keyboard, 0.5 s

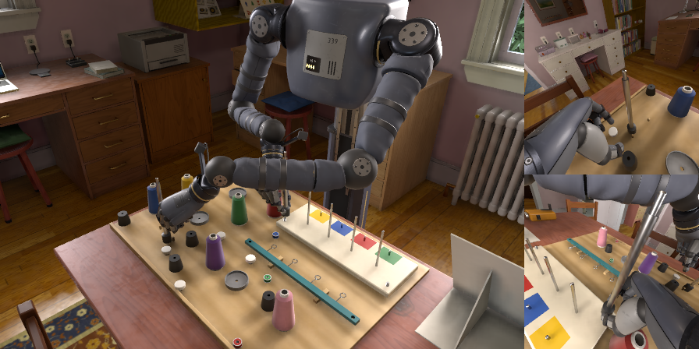R 60 666 916, 36 91 -19, -46 0 -89, 10, tips 16 29 123, 16 63 125, 6 45 63, -10 43 56, -22 41 51. L -226 639 819, -15 92 36, 92 0 39, 23, tips 15 -20 124, 16 -73 125, 6 -44 75, -9 -40 66, -21 -39 59. Base. Camera 746, 0 52 85, 100 1 0

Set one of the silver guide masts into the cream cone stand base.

R> x10 L> a26 f31 w10 i1 e1
